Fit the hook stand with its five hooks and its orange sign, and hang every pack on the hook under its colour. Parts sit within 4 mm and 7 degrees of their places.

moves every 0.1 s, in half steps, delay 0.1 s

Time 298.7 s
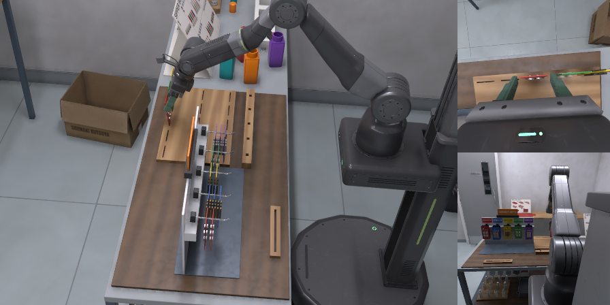C543 R463823655462592503506499600068e552710626

R500504500
hold
R502498500500500500483
hold
hold
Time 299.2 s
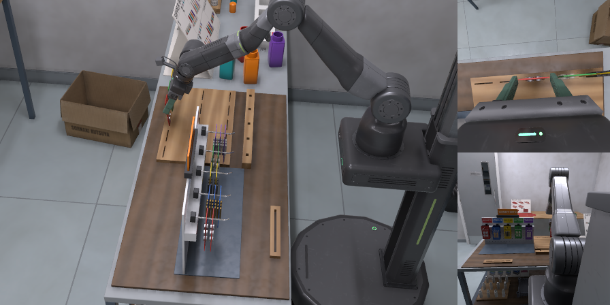C543 R463824655462592503506499600068e552710626

R500498498
hold
hold
R502498498500500502495
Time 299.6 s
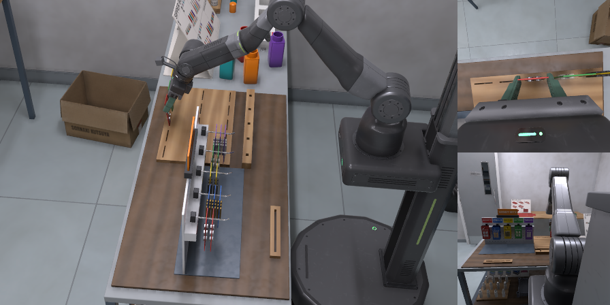C543 R463824655462592503506499600055e552710626

hold
hold
hold
R498474500
R501450496
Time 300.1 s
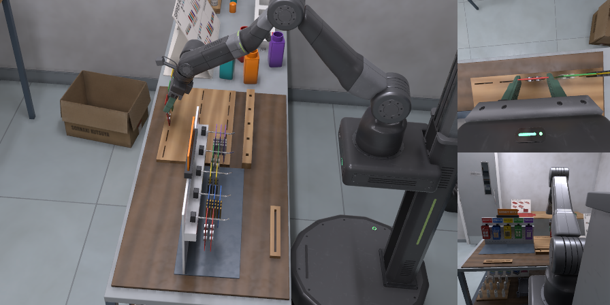C543 R463824655461592503506499600054e553709626

R519432477
R541428457
R556426446
R563428441
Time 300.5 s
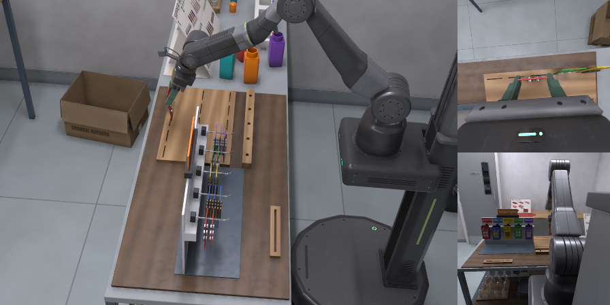C543 R468809649461592503506499600054e563697621

R563430439
R563432439
R563432439
R563432439
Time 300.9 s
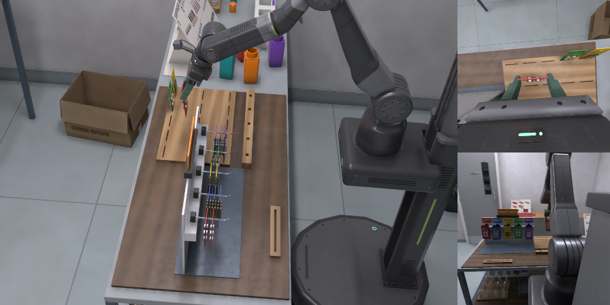C543 R482794636461592503506499600054e580684614

R565432440
R566434438
R564438435500500502500
R564442433
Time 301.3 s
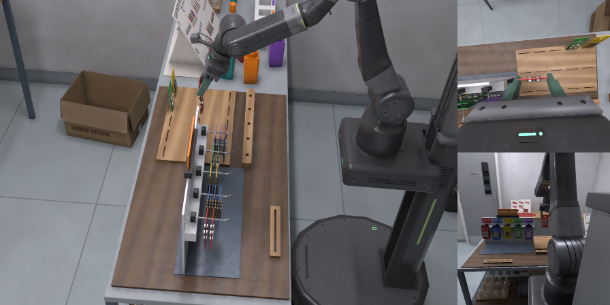C543 R496780622460592503506499600054e598675609

R565446429500500502500
R566452426500500502500
R565462419499500504500
R566474415499498506500
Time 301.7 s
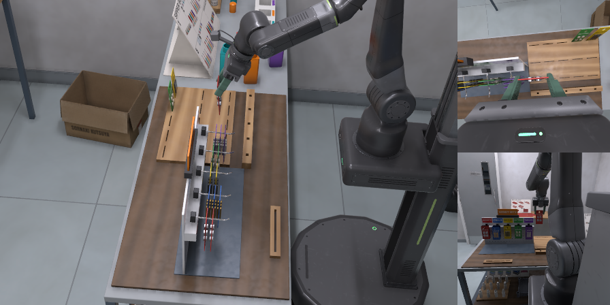C543 R510769606458591503506499600054e616670607

R561490412499498506500
R555504409499500506500
R544518405499500506500
R532526400499498506500
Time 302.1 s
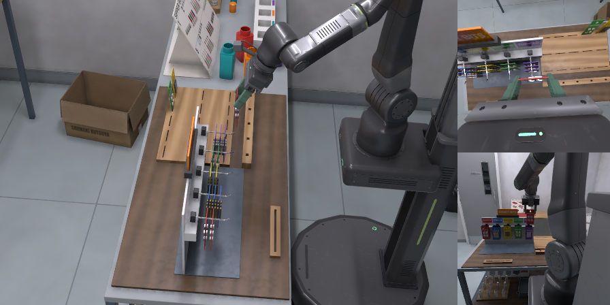C543 R522767587454589504506499600054e625668606

R521534398
R515540397500498502500
R508544398
R504546401498500502500
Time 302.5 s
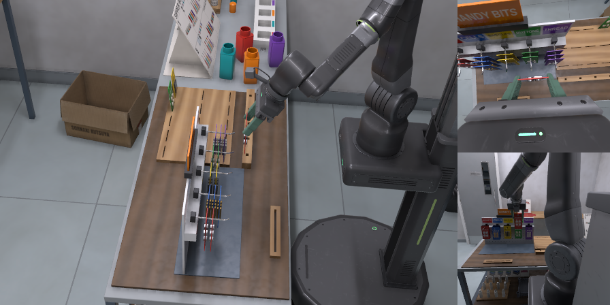C543 R527775564452587504505499600054e618670597

R497548402498500502500
R495548401
R493550401500498502500
R493548405
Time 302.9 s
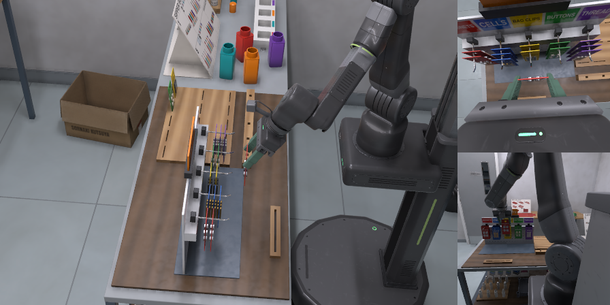C543 R526785543451587503506499600054e609676581

R494542419
R495534436
R498522457
R499512475
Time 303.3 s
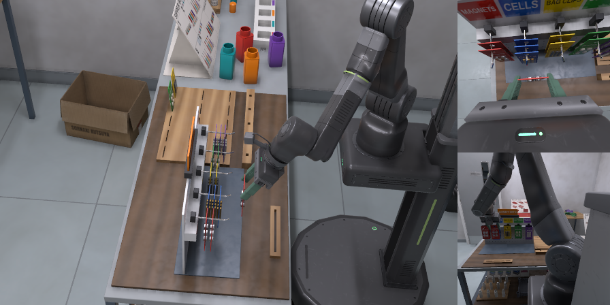C543 R525794526450587503505499600054e604682569

R500506488
R501504494
R500500498
hold
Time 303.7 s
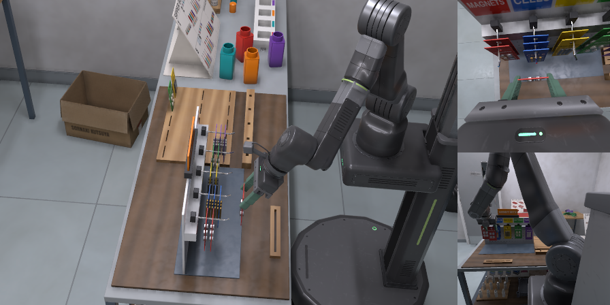C543 R524796523450587503505499600054e603684567

hold
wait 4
R501500504
hold
hold
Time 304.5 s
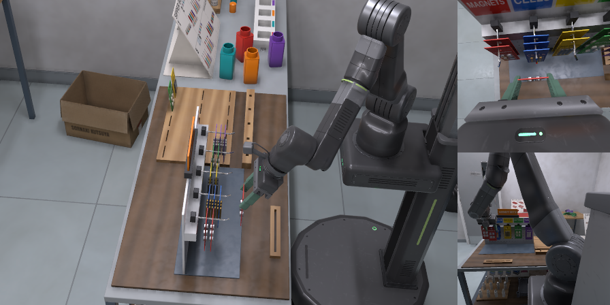C543 R524796523450587503505499600054e603684567

hold
R497502477
R494506450
R488510426
R482512419
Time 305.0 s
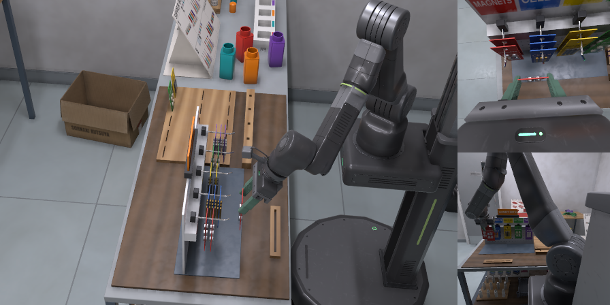C543 R523797516450587503505499600054e601688561

R469512443
R458510475498500502500
R456506497
R461506502
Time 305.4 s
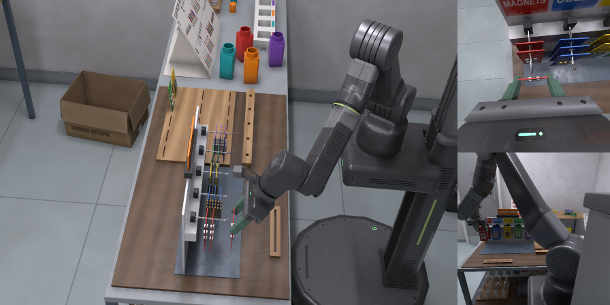C543 R515800505450587503505500600054e596694555

R467504502
R475502501
R485500501
R494500501
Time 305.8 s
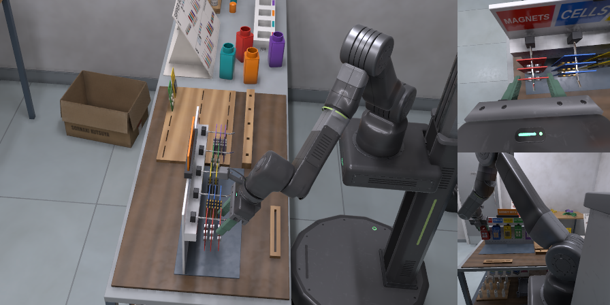C543 R509801505450587502505500600054e592697554

hold
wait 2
R502498502
hold
hold
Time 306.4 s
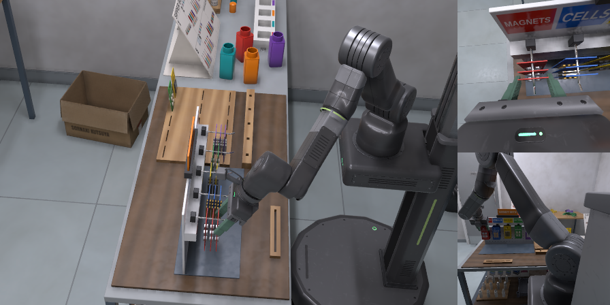C543 R508801505450587502505500600054e592697554

R504500503
R504502503500500500514
hold
R502498500
hold
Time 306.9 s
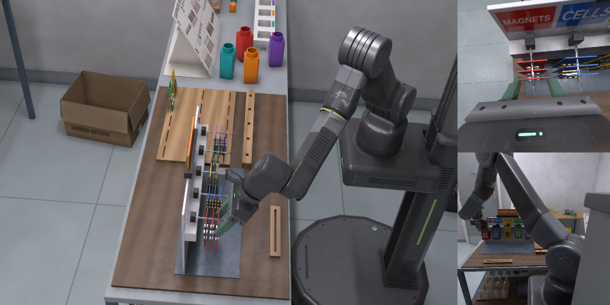C543 R508802505450587502505500600054e592697554

hold
hold
hold
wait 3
R514478503
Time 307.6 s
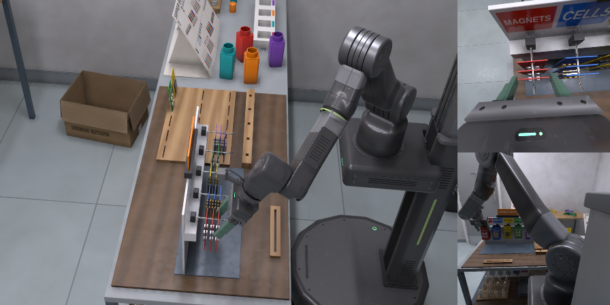C543 R508802505450587502505500600068e592697554

R525456505
R533440519
R532436541500500498500
R522448572499500496500
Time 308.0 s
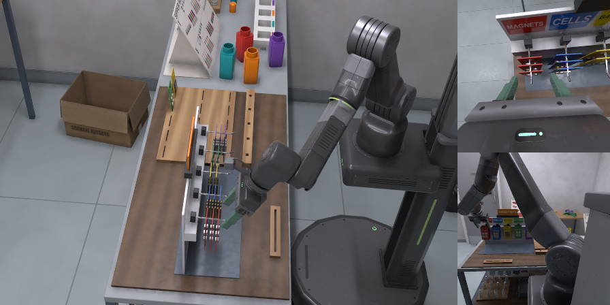C543 R514790509450587502505500600068e599689561

R511464596499500494500
R505472605
R503472605501502496500
R505472605501502494500
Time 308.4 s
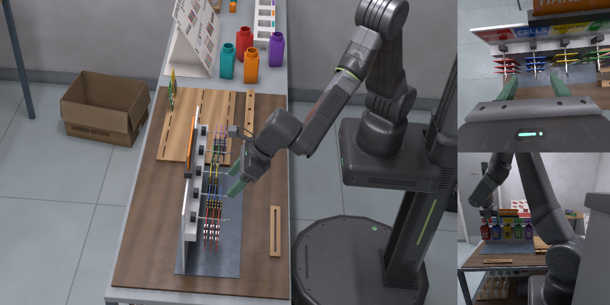C543 R516783531453588502505500600068e603680575

R505470605501500494500
R505470607501500496500
R505472607501502496500
R505472605501502494500
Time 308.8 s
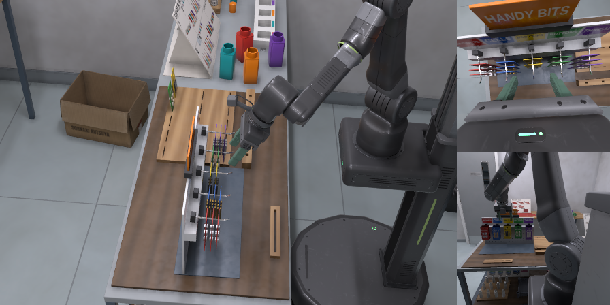C543 R517777553457590502505500600068e609674589

R503472605501500494500
R503472607501500496500
R501476606501500496500
R491484604501502496500
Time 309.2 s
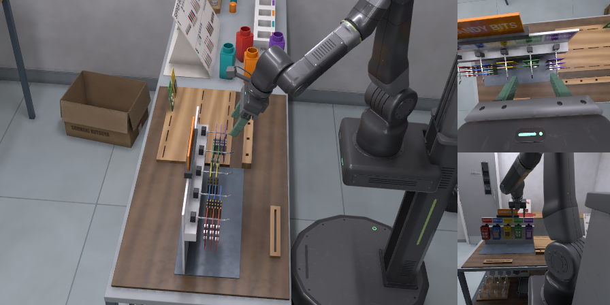C543 R517772576460592502505500600068e615670600

R479496602501502496500
R466512597501500496500
R457528591
R453536591500502498500
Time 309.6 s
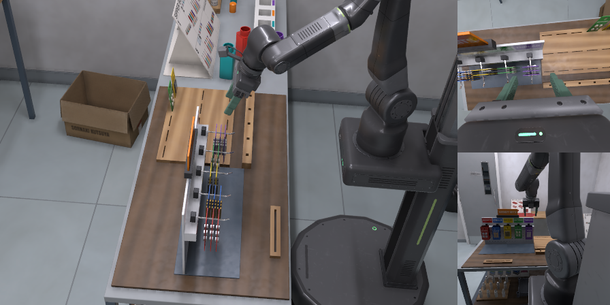C543 R511774598462593502505500600068e611671604

R453538591501502496500
R454538589
R454538589500500498500
R454538589500500498500
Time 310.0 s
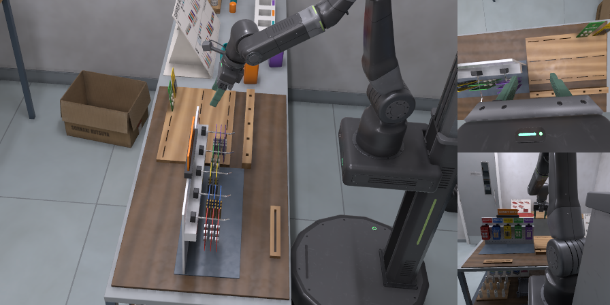C543 R500783617465594501505501600068e597675608

R454540587
R454540587500500498500
R454538587501502496500
R454538587
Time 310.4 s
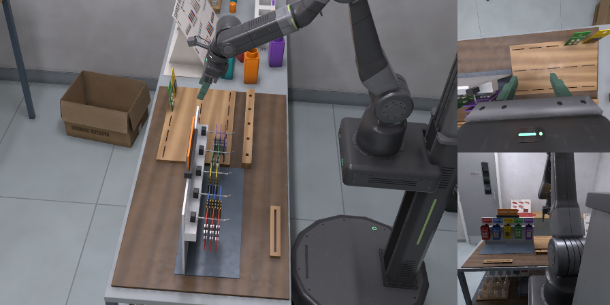C543 R490792636467594501506501600068e582683616

R456538587500500498500
R456538587
R454538587500500498500
R454538587
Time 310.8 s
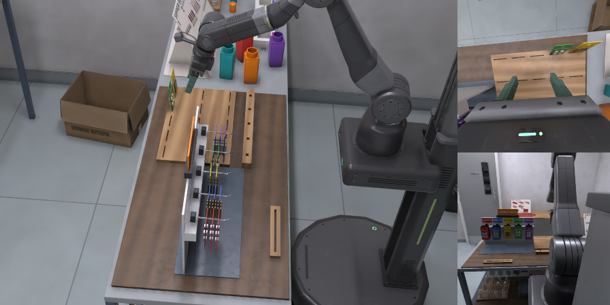C543 R480800655469595501505501600068e569693625

R455538583500500498500
R463532572
R470526557502500498500
R480516539
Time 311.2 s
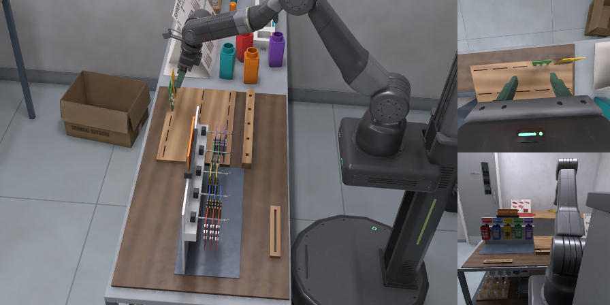C543 R471808672471596501505500600068e559704634

R489508522500502500500
R496502511
R499502506
hold
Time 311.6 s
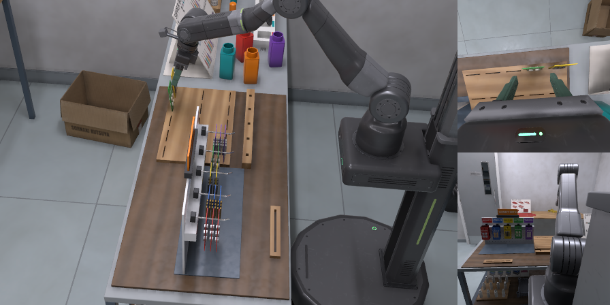C543 R469810675471596501506500600068e557707636

hold
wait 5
R501498496
hold
R503498496
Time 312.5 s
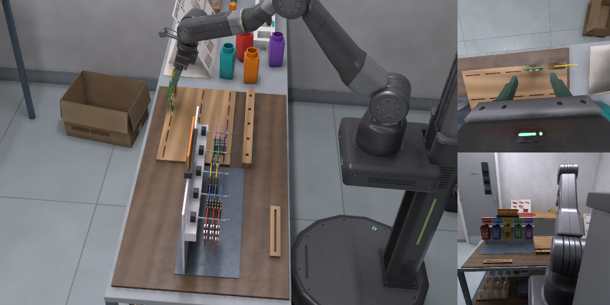C543 R469810675471596501506500600068e557707636

hold
hold
R496516499
R488536500502498500500
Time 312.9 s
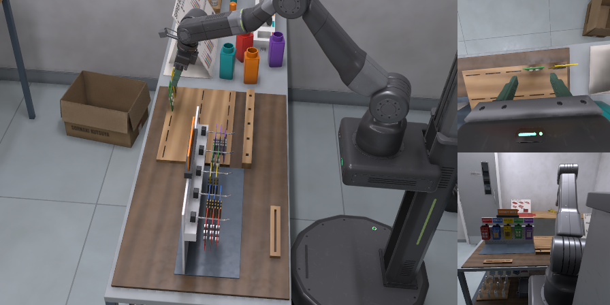C543 R469811675471596501506500600068e556708636

R486548499
R486548499
R488540500500500500500
R492532500
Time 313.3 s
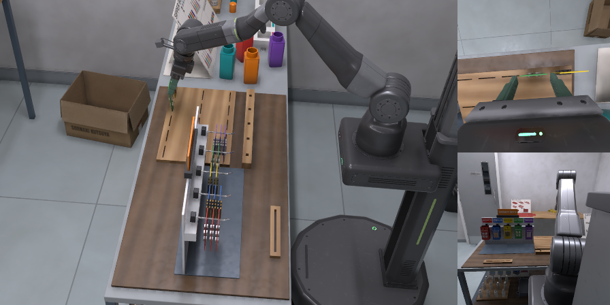C543 R465821675471596502505500600068e551715637

R498518500
hold
hold
R500498498500500500483
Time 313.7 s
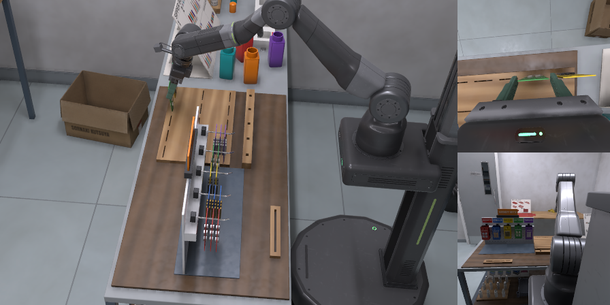C543 R465824675471596502505500600068e550716638

hold
hold
R502498500
hold
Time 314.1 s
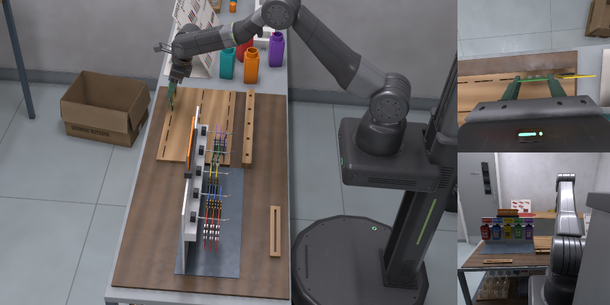C543 R464824675471596502505500600055e550717638

hold
R502498498500500500495
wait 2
R500476498
R504454493
R524448470
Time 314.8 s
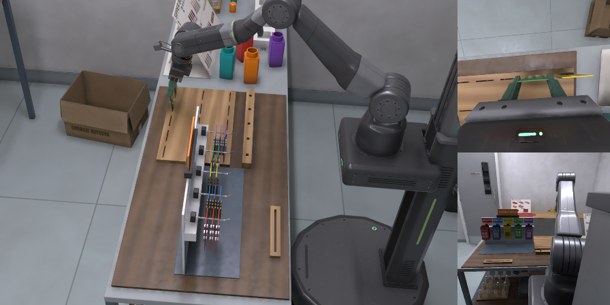C543 R464819675471596502505500600055e552714637

R550460445502500502500
R565470429
R572478427500500502500
R572484425500500502500
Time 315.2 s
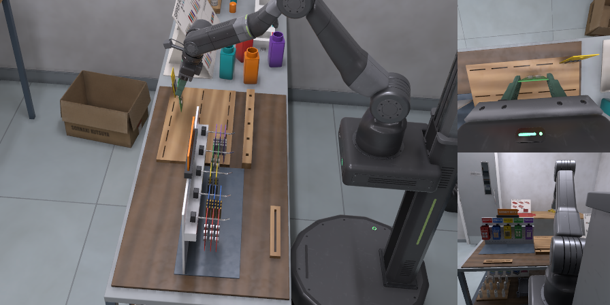C543 R477813661469595502505499600055e562700629

R574484425500500502500
R575482423500500502500
R575482423500500502500
R574482425500500502500
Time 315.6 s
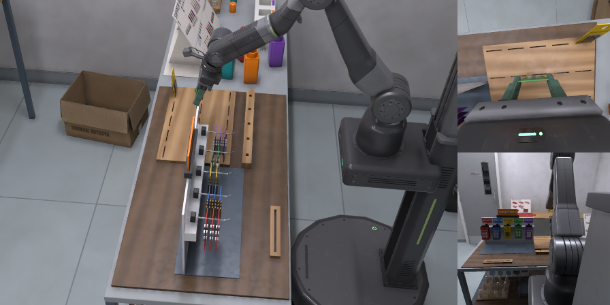C543 R493809644467595503506499600055e574688620

R574482425500498502500
R574482425499498504500
R572482425
R572482425500500502500
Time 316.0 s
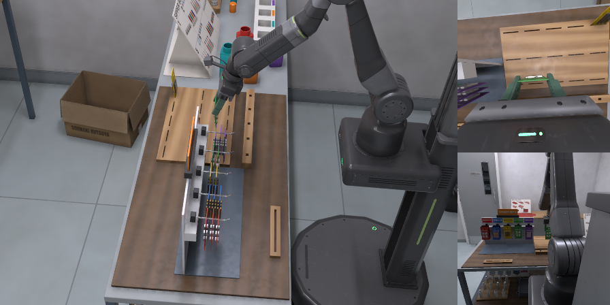C543 R508805628465594502505499600055e587680612

R572482425500500502500
R572482425500500502500
R569482422497500504500
R556480415
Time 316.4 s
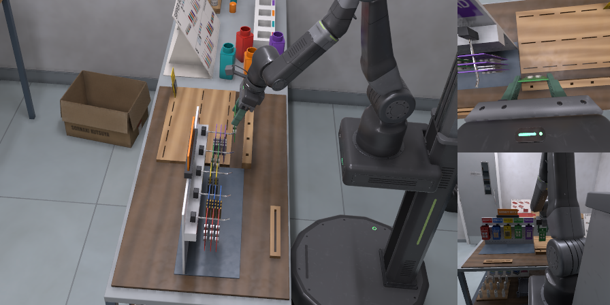C543 R523802611463593502505500600055e601674605

R540476412499500504500
R519478414
R503480423499498504500
R495484444
